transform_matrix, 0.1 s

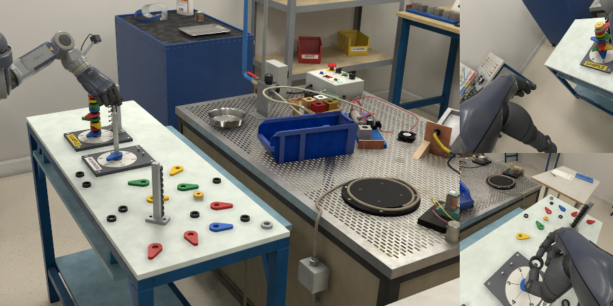R 547 -433 196, 29 -29 -91, -72 -70 0, 11, tips 17 28 106, 17 65 108, 6 44 67, -10 41 60, -21 40 54. L 491 -50 342, 0 0 -100, -100 0 0, 96, tips 15 12 123, 21 -106 124, 4 -106 125, -13 -107 122, -28 -104 102. Base. Camera -1335 -691 886, 91 -5 -41, -5 -100 2
right matrix: 0.636 -0.717 0.286 0.547 -0.657 -0.697 -0.288 -0.433 0.405 -0.005 -0.914 0.196; gripper: 0.011; thumb: 0.017 0.028 0.106; index: 0.017 0.065 0.108; middle: 0.006 0.044 0.067; ring: -0.010 0.041 0.060; little: -0.021 0.040 0.054
left matrix: 0.001 -1.000 -0.002 0.491 -1.000 -0.001 0.001 -0.050 -0.001 0.002 -1.000 0.342; gripper: 0.096; thumb: 0.015 0.012 0.123; index: 0.021 -0.106 0.124; middle: 0.004 -0.106 0.125; ring: -0.013 -0.107 0.122; little: -0.028 -0.104 0.102
base: 0.000 0.000 0.000

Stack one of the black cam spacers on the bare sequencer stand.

right matrix: 0.636 -0.717 0.286 0.546 -0.657 -0.697 -0.287 -0.434 0.405 -0.005 -0.914 0.191; gripper: 0.008; thumb: 0.017 0.029 0.105; index: 0.019 0.060 0.106; ring: -0.010 0.041 0.059; little: -0.021 0.040 0.055
